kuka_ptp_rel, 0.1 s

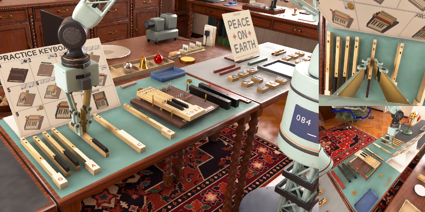R joints 33 57 82 0 40 56, 790 -501 38, 0 0 -100, -100 0 0, 11. Torso joints 166. Base. Camera 1239 386 624, -60 -66 -45, -75 66 3

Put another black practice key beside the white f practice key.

PTP_REL {A1 0.19, A2 -0.93, A3 0.82, A4 -0.01, A5 0.12, A6 -0.18}
GRIP(0.0)
